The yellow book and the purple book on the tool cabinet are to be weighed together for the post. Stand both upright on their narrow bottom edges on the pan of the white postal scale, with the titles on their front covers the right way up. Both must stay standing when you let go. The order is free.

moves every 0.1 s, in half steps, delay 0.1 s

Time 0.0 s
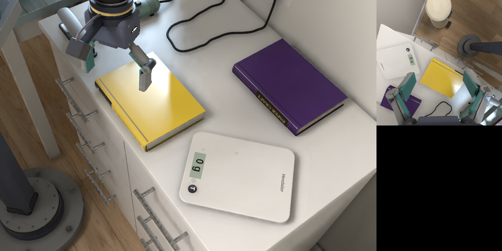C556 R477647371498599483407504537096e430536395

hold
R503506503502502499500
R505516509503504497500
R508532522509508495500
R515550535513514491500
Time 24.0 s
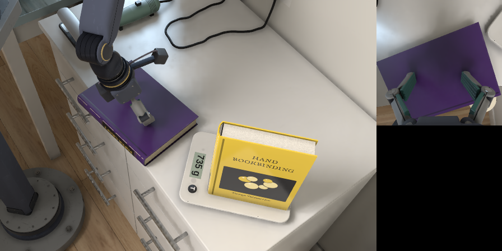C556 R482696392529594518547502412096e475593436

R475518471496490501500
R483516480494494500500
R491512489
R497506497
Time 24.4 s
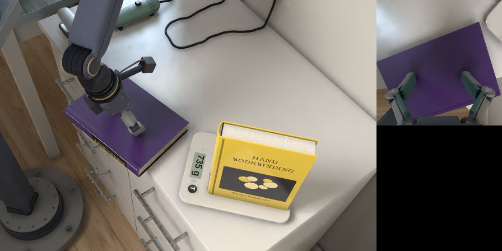C556 R478696386527594519553502416096e478596431

hold
hold
R499496498499500498500
R496484498500504497500
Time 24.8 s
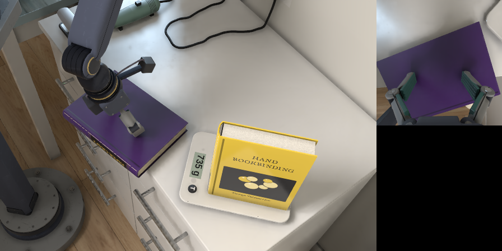C556 R477696386527595518554501416096e477596432

R486474496510516496500
R474470488524530497500e515482439
R470476484528530499500e521492423
R481488490
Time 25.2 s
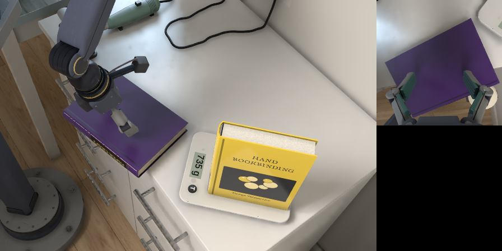C556 R474691384531592523543508410095e479592425

R495498497504502499500
R500500500
hold
R500500497501502502500
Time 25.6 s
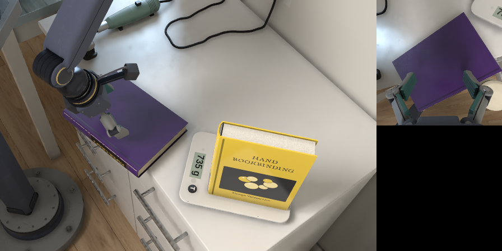C556 R472690383533590528537515408095e480592419

R496496490506504500500
R493490480513510499500
R489486467525518502500
R485486455535522504500
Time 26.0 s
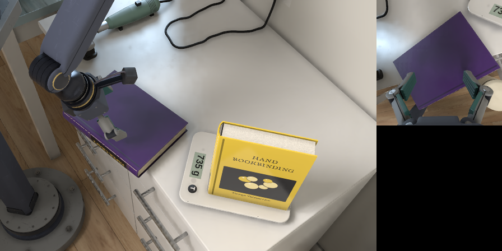C556 R471689381534589531533519408095e481592414

R483492451544524504500
R483500454549526505496e493540371
R486510462551524503500
R488518471552520502490e473548381
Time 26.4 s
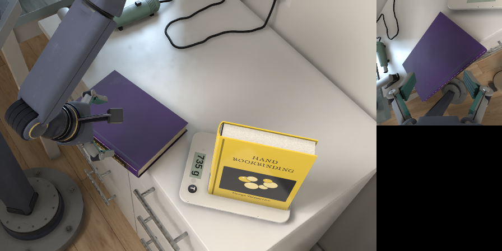C556 R467687370539577551515549414095e481596387

R493524477554518501500e455538375
R495526483554518501487e439532375
R497528487552518499500e427536383
R499528487552518499500e417546392
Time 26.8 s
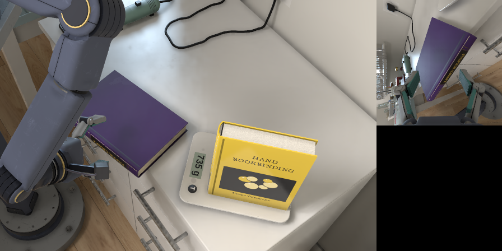C556 R466692365547551572504580440080e472605360

R498526489552516499500e409556405
R497524487551516498500e406564420
R497522487546516497500e412566442
R495520488538514498500e433564466
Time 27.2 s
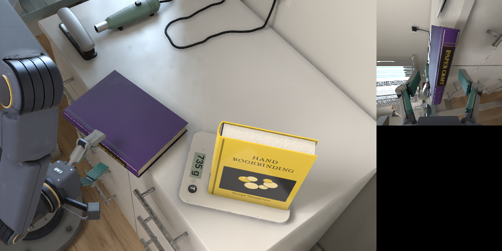C556 R465698363557519580500597478080e452618338

R496514493526510499500
R497508497514506498500
hold
hold
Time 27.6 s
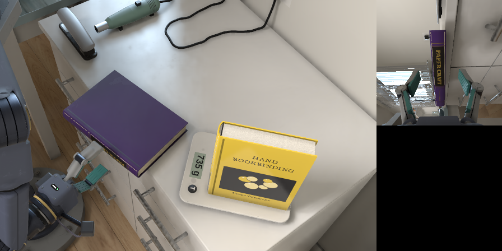C556 R465701361563500578500600499080e442629334

R505500506500500500495
R512500514501500502482e499494498
R522500526
R529500533500502500468
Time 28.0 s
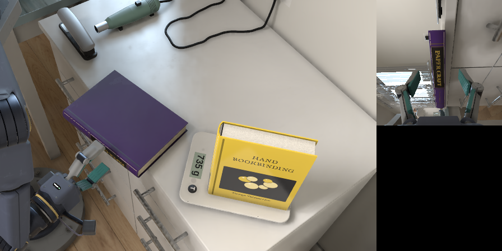C556 R466701363563500577500600500080e442629334

R529500533
R522500528498500501472
R516500521
R511500512
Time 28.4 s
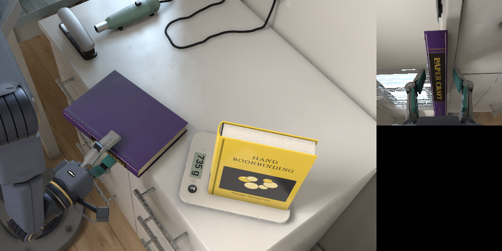C556 R472701369564500577500600500055e445628336

hold
R501500502
R500500500500500500460
R500500500500500500460
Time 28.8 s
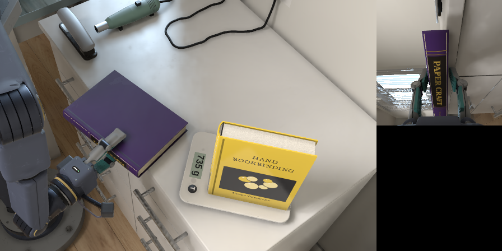C556 R473701371564501577499600500044e447627336

R500500500500500500460
hold
hold
hold
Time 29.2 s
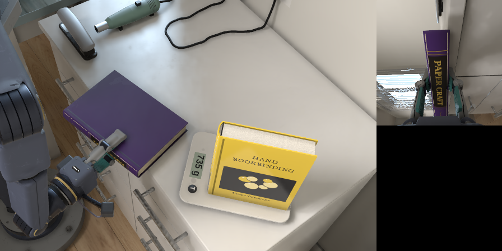C556 R473701371564500577500600500032e447627336

hold
hold
hold
hold
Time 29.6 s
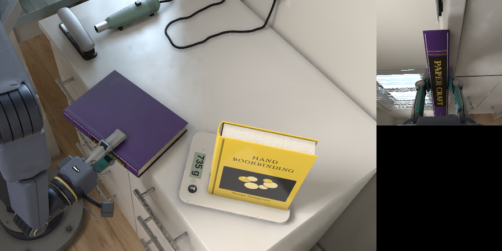C556 R473701371564500577500600500031e447627336

R500498500497500500500
R500490503493500498500
R500478503486500499500
R501466504479500497500
R501454507472500495500
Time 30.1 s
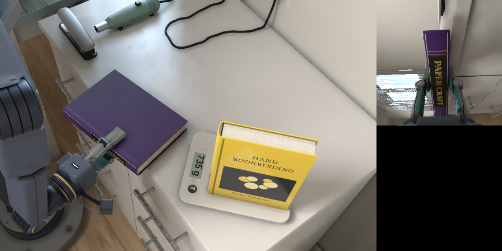C556 R473699371564504577499600495031e448623336

R502446509466498495500
R501442510465498493500
R502440511464498492500
R503438513462498493500
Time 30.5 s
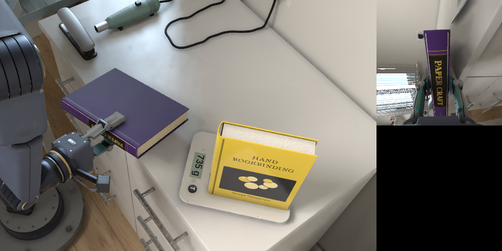C556 R473688374564521574501596471031e451603339

R505438514464498495500
R512438516465500493500
R520438514468500494500
R532438509472502495500
